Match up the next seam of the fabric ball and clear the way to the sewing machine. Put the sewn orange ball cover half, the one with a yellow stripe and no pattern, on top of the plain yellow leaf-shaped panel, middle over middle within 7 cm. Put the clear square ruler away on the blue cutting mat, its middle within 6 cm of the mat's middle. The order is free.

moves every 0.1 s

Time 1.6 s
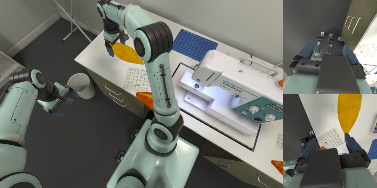C568 R466648380500600500553500585094e507572320 L416645297500600500553500585094e440570227

R500500500500500500460
R502502497500500500460
R505505493500500499460
R512510483499500499482
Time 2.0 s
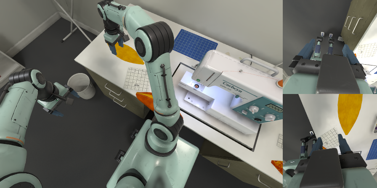C568 R467649378500600500553500585054e508571319 L416645297500600500553500585094e440570227

R519516474499500498500
R526523462498500497500
R532529454498500496500
R536533448497500496500
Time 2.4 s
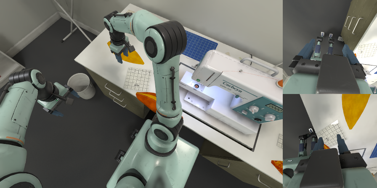C568 R475656367504600498553500585046e514567315 L416645297500600500553500585094e440570227

R539534446497500495500
R539534445497499495500
R539534445497499495500
R539534444497499496500
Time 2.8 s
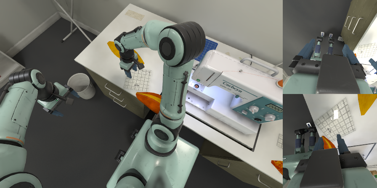C568 R488667349509599495553499585046e523563310 L416645297500600500553500585094e440570227

R538535445496500496500
R536536448497500496500
R532538454497500496500
R525538464498500497500
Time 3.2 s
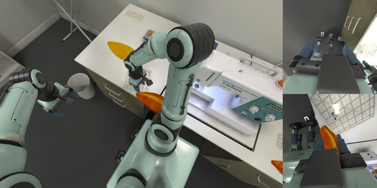C568 R499679333513599492553500585046e528562308 L416645297500600500553500585094e440570228

R517537474498500498500
R510532485
R505525493
R502516497
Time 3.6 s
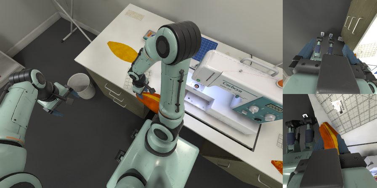C568 R503690327514599491553500585046e522564312 L416645297500600500553500585094e440570227

hold
hold
hold
R500500500500500500494
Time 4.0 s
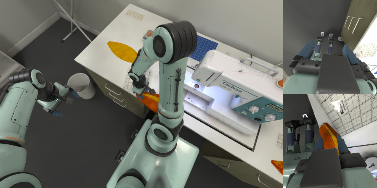C568 R503691327514599491553500585044e520565313 L416645297500600500553500585094e440570227

R501501500
R503501498
R505502497
R506503496
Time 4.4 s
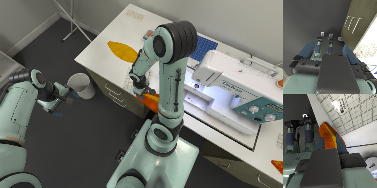C568 R504691327514599491552500585040e520565313 L416645297500600500553500585094e440570227

R506503496
R506503496
R505503497
R504504498
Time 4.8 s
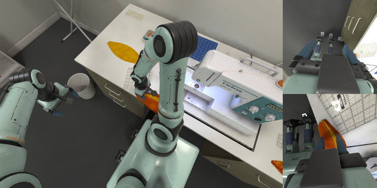C568 R505692325514599491553500585040e520565313 L416645297500600500553500585094e440570227

R503506499
R501507499
R500508500
R500508500
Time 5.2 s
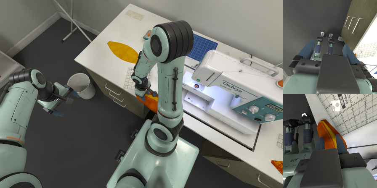C568 R506695325514599491552500585040e518566315 L416645297500600500553500585094e440570227

R500508500
R500500500
hold
hold
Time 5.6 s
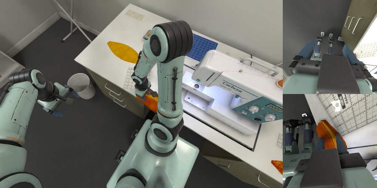C568 R506695325514599491553501585040e518566315 L416645297500600500553500585094e440570227

hold
hold
hold
R500501500
R500502500
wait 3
R500502500500501499490
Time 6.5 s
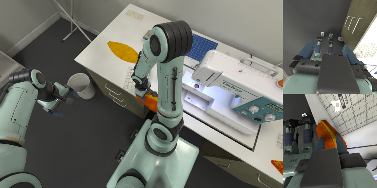C568 R506695325514599491553500585040e518566315 L416645297500600500553500585094e440570228

R500502500500501499490
R500502500500502499490
R500502501500502500490
R500502501501503500490
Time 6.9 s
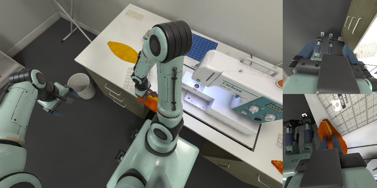C568 R506695325514598490554501584020e518567315 L416645297500600500553500585094e440570228

R501501501501503500490
R500498501501502500490
R500494502501501500495
R499486504501500501495
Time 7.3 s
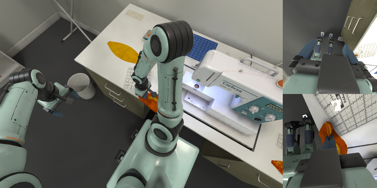C568 R506694325514599491556500583003e519566315 L416645297500600500553500585094e440570227

R497479506502501501500
R496470509503501502500
R495464512504501503500
R494456518505502504500
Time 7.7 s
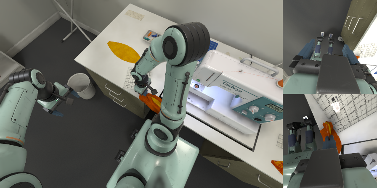C568 R505686328512599494557499582003e527563309 L416645297500600500553500585094e440570227

R493450523505502504500
R493445529506503505500
R492443534506503505500
R492443539506504505500
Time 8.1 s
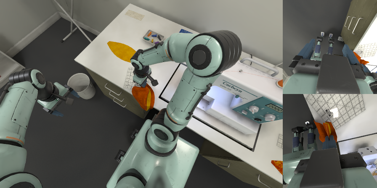C568 R502669336506600500559496581003e540560300 L416645297500600500553500585094e440570227

R491444543506504505500
R492446546506505505500
R491448549507505505500
R492451552507505505500
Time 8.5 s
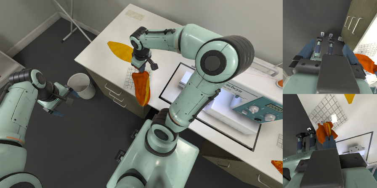C568 R499651351501600506563495577003e545560297 L416645297500600500553500585094e440570227

R491455554507505505500
R491460557506505505500
R491464559506504505500
R491470560506504505500
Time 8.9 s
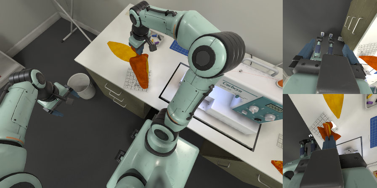C568 R497637369496599513568493573003e540560301 L416645297500600500553500585094e440570227

R491475558506504505500
R492481554506504504500
R493487549505503504500
R494491541505503503500
